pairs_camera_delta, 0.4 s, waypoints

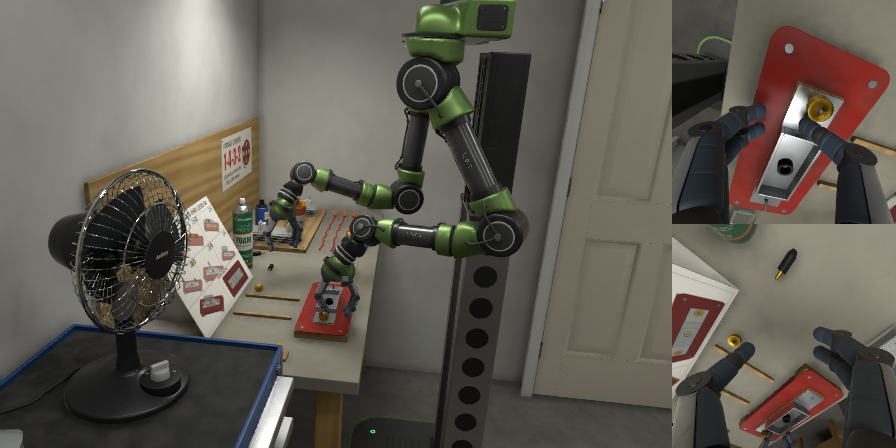R -170 66 1712, -4 96 29, 79 -15 60, 64, tips 0 -41 145, 12 40 147, -12 40 147. L 1 230 1444, -5 95 30, -99 0 -14, 36, tips 0 25 145, 12 -28 147, -12 -28 147. Base. Camera 700, 4 -95 -30

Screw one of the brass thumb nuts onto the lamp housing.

R: position x=+0 y=+0 z=+0 rotation rx=+0.1 ry=-0.1 rz=+0.1 grip=+1 thumb thumb_x=+0 thumb_y=+0 thumb_z=+1 index index_x=+0 index_y=+0 index_z=+0 middle middle_x=+0 middle_y=+0 middle_z=+0 | L: position x=+10 y=+3 z=-7 rotation rx=-0.4 ry=+0.1 rz=-0.2 grip=+4 thumb thumb_x=+0 thumb_y=+5 thumb_z=+0 index index_x=+0 index_y=+0 index_z=+0 middle middle_x=+0 middle_y=+1 middle_z=+0 | base forward=+0 left=+0 turn_left=+0.0
